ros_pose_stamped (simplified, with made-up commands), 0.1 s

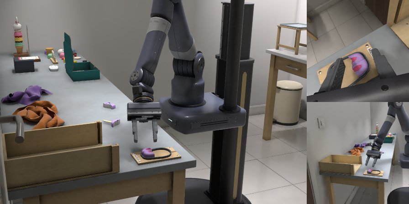R 391 373 816, 20 70 -68, 96 -27 0, 51. Base. Camera 803 1480 1321, -35 -89 -31, -93 36 1
pose: {position: {x: 0.3914, y: 0.3728, z: 0.8165}, orientation: {x: -0.731, y: -0.555, z: -0.318, w: 0.238}}
gripper: {position: 0.0510}
base: {forward: 0.0000, left: 0.0000, turn_left: 0.000}

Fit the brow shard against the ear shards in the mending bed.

pose: {position: {x: 0.4067, y: 0.3524, z: 0.8514}, orientation: {x: -0.730, y: -0.541, z: -0.345, w: 0.235}}
gripper: {position: 0.0734}
base: {forward: 0.0001, left: 0.0000, turn_left: 0.000}
